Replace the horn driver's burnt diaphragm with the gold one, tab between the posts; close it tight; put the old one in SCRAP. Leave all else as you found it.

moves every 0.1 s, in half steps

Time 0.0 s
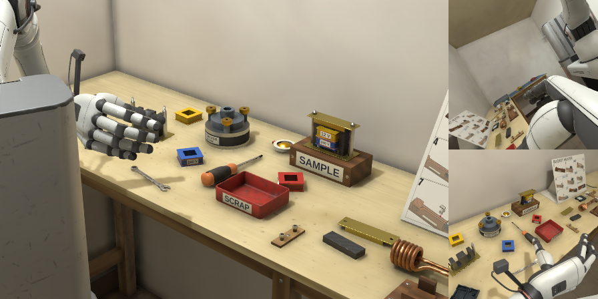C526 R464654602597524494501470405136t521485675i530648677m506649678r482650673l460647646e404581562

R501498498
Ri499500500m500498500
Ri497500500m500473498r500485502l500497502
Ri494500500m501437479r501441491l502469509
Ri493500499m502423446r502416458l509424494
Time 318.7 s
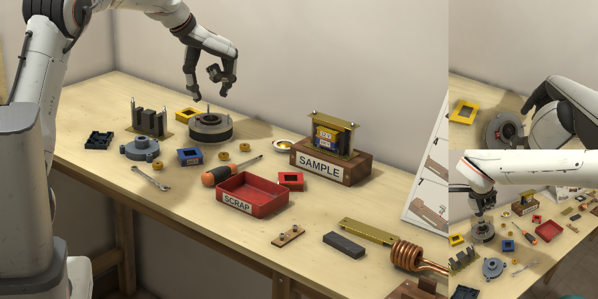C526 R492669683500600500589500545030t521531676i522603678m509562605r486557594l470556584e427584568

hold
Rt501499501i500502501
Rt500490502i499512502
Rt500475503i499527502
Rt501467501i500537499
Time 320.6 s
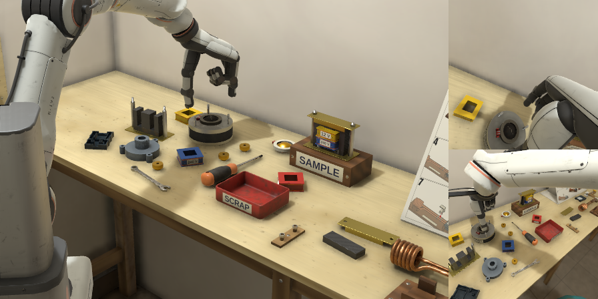C526 R492671683500600500583500556066t521508677i522628678m509562606r486557594l470556584e427583567

R501504498500482500500t500510500i500489500
R501504498500480500500t500509500i500488500
R499504497502478501500t500508497i500488496
R499504497502478501500t500509492i500488489
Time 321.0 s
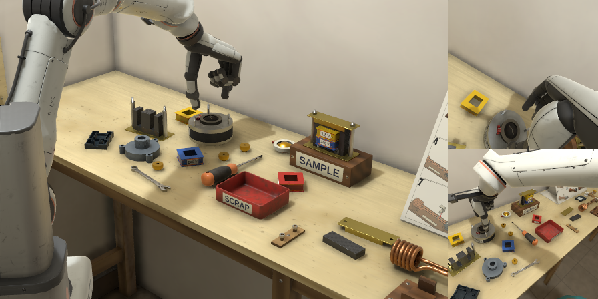C526 R492672683500600500573500568045t521520675i522611676m509562606r486557594l470556584e428582565

R501502496500478500500t501509485i500494491
R501502496500478500500t500506488i500496491
R501504498502478501500t501502497i500498497
R499504497502476501500t501510492i502489490
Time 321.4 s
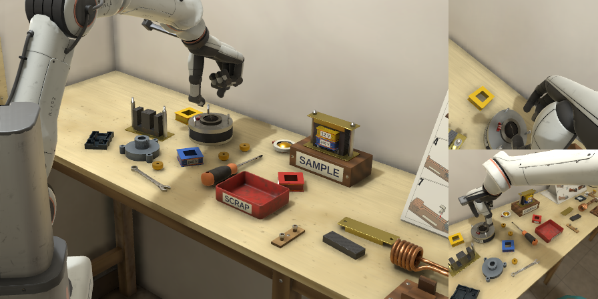C526 R492674683500600500560500580034t522528664i522605665m509562606r486557594l470556584e430582564

R501504496502478501500t501505493i501498494
R501504496502480501500t499498498i500502499
R499504497500482500500
R499504497500482500500
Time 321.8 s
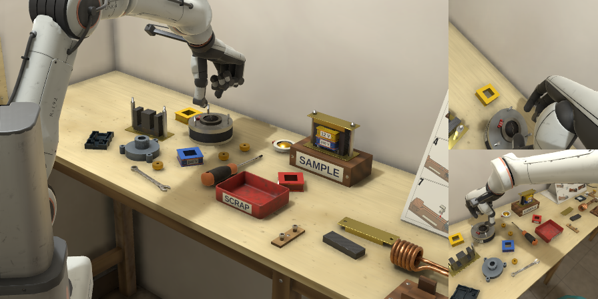C526 R492675682501600500547500588033t522529661i522605662m509562606r486557594l470556584e432582564

R501504498500484500500
R501504498502488501500
R499504497502490501500
R499504497500492500500
